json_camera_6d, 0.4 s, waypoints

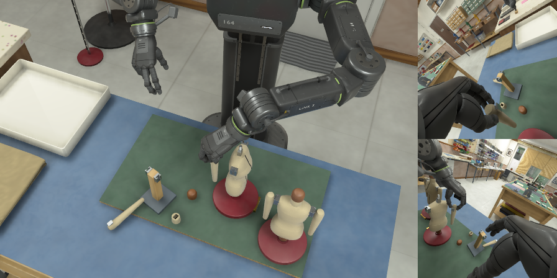R -124 -158 1104, 31 61 73, -21 79 -57, 77, tips 13 -5 105, 20 84 106, 6 84 105, -8 33 55, -18 33 50. L 13 41 1071, -1 55 84, 96 -23 17, 15, tips 13 -24 104, 20 -52 105, 5 -51 105, -8 -36 47, -18 -35 43. Base. Camera 1149, 0 -58 -81
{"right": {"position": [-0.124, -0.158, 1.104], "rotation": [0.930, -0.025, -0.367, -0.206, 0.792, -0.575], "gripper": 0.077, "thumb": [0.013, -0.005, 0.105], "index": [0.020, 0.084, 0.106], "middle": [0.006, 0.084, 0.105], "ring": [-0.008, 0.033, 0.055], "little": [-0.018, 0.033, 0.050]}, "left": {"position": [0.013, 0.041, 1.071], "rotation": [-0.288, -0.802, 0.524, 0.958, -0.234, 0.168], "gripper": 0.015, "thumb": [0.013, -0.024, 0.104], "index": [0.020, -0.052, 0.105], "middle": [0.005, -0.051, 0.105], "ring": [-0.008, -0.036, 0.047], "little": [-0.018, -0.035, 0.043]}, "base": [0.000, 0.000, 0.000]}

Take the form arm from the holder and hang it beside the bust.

{"right": {"position": [-0.125, -0.158, 1.104], "rotation": [0.930, -0.025, -0.367, -0.206, 0.792, -0.574], "gripper": 0.077, "thumb": [0.013, -0.005, 0.105], "index": [0.020, 0.084, 0.106], "middle": [0.006, 0.084, 0.105], "ring": [-0.009, 0.033, 0.055], "little": [-0.018, 0.033, 0.049]}, "left": {"position": [0.054, 0.074, 1.031], "rotation": [0.116, -0.808, 0.578, 0.993, 0.100, -0.060], "gripper": 0.001, "thumb": [0.014, -0.038, 0.100], "index": [0.019, -0.045, 0.103], "middle": [0.004, -0.044, 0.102], "ring": [-0.008, -0.036, 0.046], "little": [-0.018, -0.034, 0.043]}, "base": [0.000, 0.000, 0.000]}
